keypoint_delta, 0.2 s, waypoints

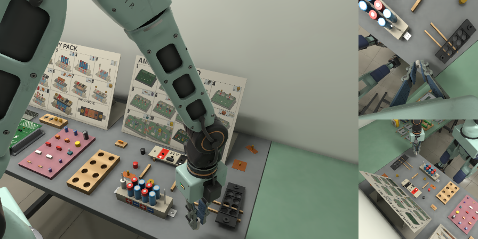R 54 591 391, 0 100 0, 84 0 54, 15. Base. Camera 675, 1 59 80, 100 -2 0

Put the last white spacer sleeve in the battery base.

R491459510503499504492499497
